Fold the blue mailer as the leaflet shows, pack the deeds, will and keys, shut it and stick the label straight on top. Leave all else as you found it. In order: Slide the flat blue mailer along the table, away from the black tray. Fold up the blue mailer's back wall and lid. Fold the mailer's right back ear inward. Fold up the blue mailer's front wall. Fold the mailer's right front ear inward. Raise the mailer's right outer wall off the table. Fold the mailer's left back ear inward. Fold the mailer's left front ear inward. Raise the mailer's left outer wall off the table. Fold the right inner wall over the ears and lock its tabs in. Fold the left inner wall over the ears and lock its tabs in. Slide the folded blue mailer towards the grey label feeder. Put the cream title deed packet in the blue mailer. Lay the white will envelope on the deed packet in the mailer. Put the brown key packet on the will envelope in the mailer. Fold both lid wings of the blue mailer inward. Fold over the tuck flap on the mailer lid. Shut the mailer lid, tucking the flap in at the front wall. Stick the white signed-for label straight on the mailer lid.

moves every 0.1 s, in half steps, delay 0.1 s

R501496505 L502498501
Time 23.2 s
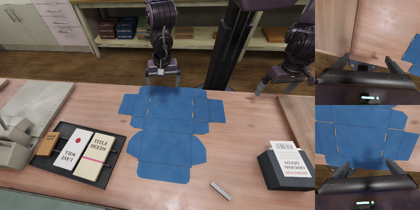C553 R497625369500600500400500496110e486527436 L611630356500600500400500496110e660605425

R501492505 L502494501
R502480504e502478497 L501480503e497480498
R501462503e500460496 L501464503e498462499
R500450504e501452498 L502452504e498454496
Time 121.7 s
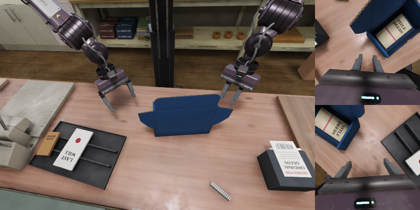C553 R451624345521594472419500441098e382534412 L557622341477594475426500567030e617530414

R433508459499536502506
R437508450499536502500
R439508446500536500500
R440508445500536500500e513504477
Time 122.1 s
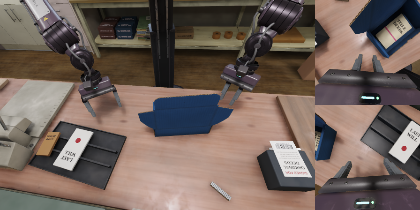C553 R436627336512594468406500465100e383535412 L557622341477594475426500567030e617530414

R438508444500538500500
R440508445500538500500
R439508446499536502500
R440506445499536502500
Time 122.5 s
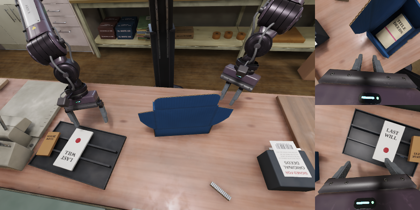C553 R422629323503594466400500493104e386537407 L557622341477594475426500567030e617530414

R440508445500536500500
R440508445500536500500
R443506451499534502500
R468502472499522502500
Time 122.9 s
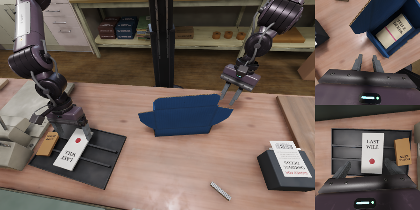C553 R408631310493594467402500521104e393540399 L557622341477594475426500567030e617530414

R491498492
hold
hold
hold
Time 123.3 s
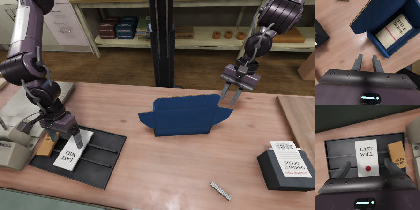C553 R405632307491594467404500527104e394540399 L557622341477594475426500567030e617530414

hold
R502532501
R502560501500498500497
R502554504
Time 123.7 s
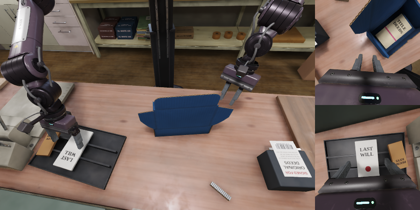C553 R405637307491594468404500527104e396543397 L557622341477594475426500567030e617530414

R500532504
R500516504
R500506504497500501496
hold
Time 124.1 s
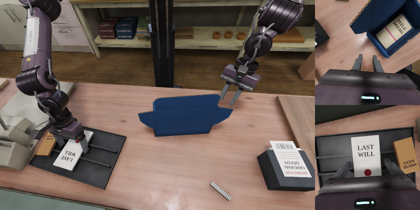C553 R405644307491594467404500526104e397546397 L557622341477594475426500567030e617530414

R501498503500500500500
hold
R502496501500500500497
hold
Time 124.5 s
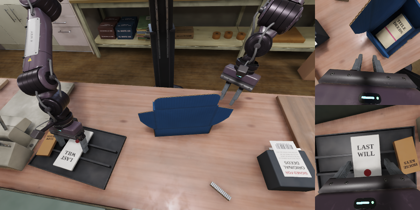C553 R405644307491594467404500526097e398546397 L557622341477594475426500567030e617530414

R502496504500500500497
hold
R501498503500500500497
hold
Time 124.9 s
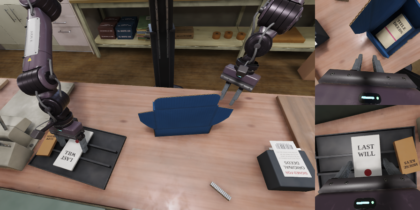C553 R405644307491594467404500526091e398546397 L557622341477594475426500567030e617530414

R501498503500500500497
hold
R501496503500500500497
hold
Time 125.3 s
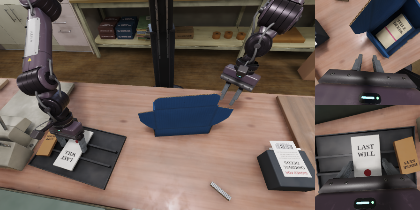C553 R405644307491594467404500526085e398546397 L557622341477594475426500567030e617530414

R501498503500500500497
hold
hold
R506458506e489476499
R512422511500498500500
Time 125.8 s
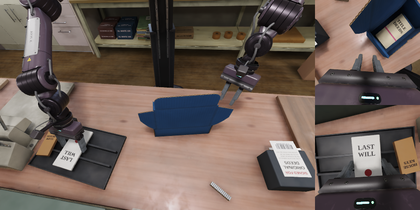C553 R405643307491594468404500526084e396543397 L557622341477594475426500567030e617530414

R528428528499486502500
R548456546500472500500
R559476554500464500500
R561486558500462500500
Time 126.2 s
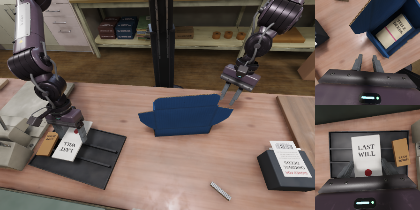C553 R413630314496594466401500512084e388538404 L557622341477594475426500567030e617530414

R565490560500462500500
R565490560500462500500
R566488561500462500500
R565488560501462498500
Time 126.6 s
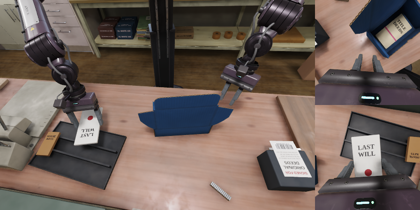C553 R427628327505594466401499483084e384535410 L557622341477594475426500567030e617530414

R564490562501462498500
R564490562500464500500
R567490557500464500500
R570490547500462500500
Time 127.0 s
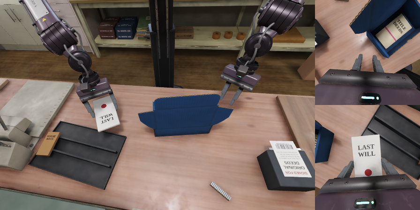C553 R439626339514594469409500459084e382534413 L557622341477594475426500567030e617530414

R575492534500462500500e514504476
R580494521500462500500
R585496509500462500500
R586500503500464500500
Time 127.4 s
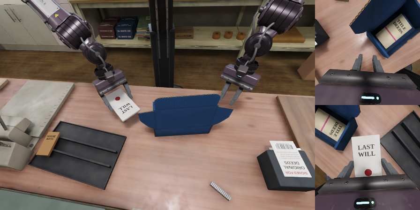C553 R458624347523594475427499431084e386536407 L557622341477594475426500567030e617530414

R588498500500464500500
R589496498500462500500
R588498500500462500500
R585500500500464500500
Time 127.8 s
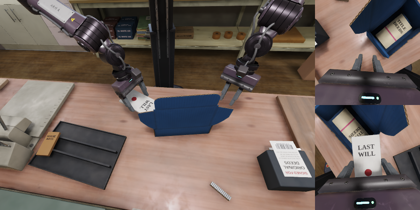C553 R477624346529594482450500414084e397541396 L557622341477594475426500567030e617530414

R584500498500464500500e568508446
R585502496500462500500
R585504489500464500500
R581510484500464500500
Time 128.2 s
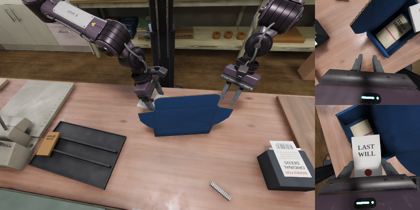C553 R496625345533594492476500403084e412543385 L557622341477594475426500567030e617530414

R579516479500462500500
R571520476500466500500
R543510485498480499500
R513502498
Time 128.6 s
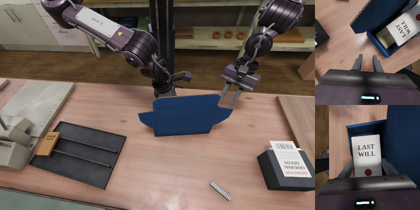C553 R513629340534594501502500400084e429544378 L558622341477594475426500567030e617530414

hold
hold
hold
R499498502500500500500
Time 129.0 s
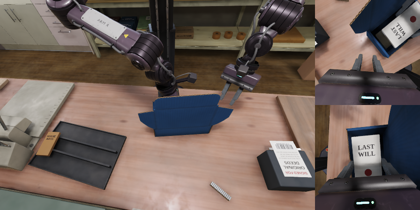C553 R513629340534594501503500400084e429544378 L557622341477594474426500567030e617530414

R498510499
R499528497
R499546497
R499556497
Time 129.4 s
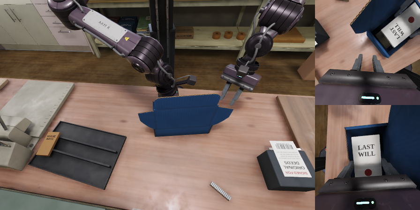C553 R513634339534594501503500400084e431547379 L558622341477594475426500567030e617530414

R498556499
R498544503
R498526503500500500509
R499510502
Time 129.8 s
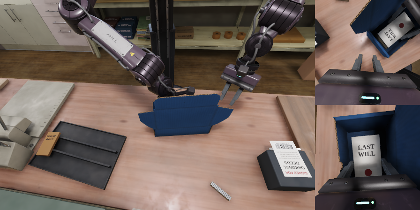C553 R513645339534594501503500400084e435551380 L558622341477594475426500567030e617530414

R499502502
hold
hold
hold
